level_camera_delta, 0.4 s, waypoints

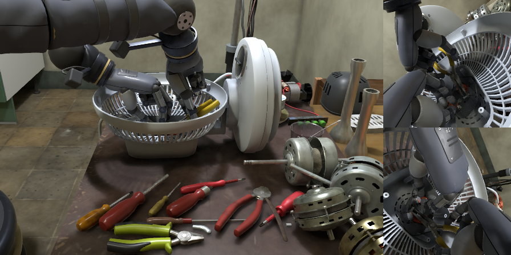R 5 313 678, 34 93 -17, -19 24 95, 25, tips 16 19 124, 16 72 125, 7 45 63, -11 43 56, -22 42 51. L -70 347 703, 32 95 4, -94 33 -8, 3, tips 17 -40 122, 24 -57 124, 6 -60 124, -10 -41 61, -21 -41 55. Camera 396, 1 45 89, 100 -2 0

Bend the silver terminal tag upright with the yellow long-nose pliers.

R503503499506497501485t499505499i500495499m500499503r500499503l501499502 L498510502500500502499t499502500i500499500m500504500r500500500l500501500
